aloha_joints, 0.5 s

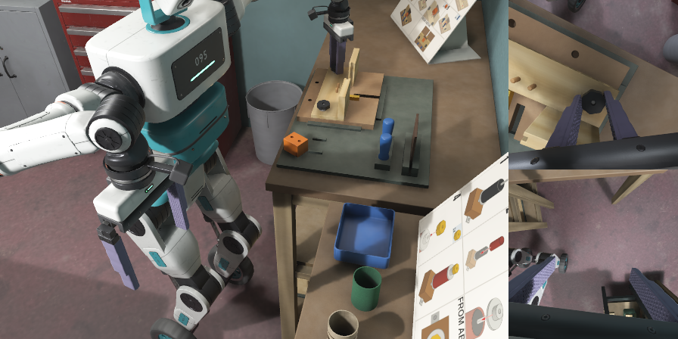R joints -4 105 26 105 -69 106 -158, 346 -448 1101, 0 0 -100, 0 -100 0, 128. L joints 105 109 -103 109 86 -93 47, 273 557 912, 0 0 -100, -72 69 0, 37. Torso joints 356. Base. Camera 775 -795 1707, -41 64 -65, 87 48 -7
[1.834, 1.899, -1.791, 1.903, 1.501, -1.623, 0.814, 0.29, -0.070, 1.834, 0.456, 1.831, -1.204, 1.856, -2.757, 1.00, 0.356, 0.000, 0.000, 0.000]

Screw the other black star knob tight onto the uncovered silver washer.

[1.838, 1.892, -1.797, 1.906, 1.495, -1.625, -0.305, 0.21, -0.072, 1.833, 0.454, 1.832, -1.205, 1.854, -2.758, 1.00, 0.357, 0.000, 0.000, 0.000]
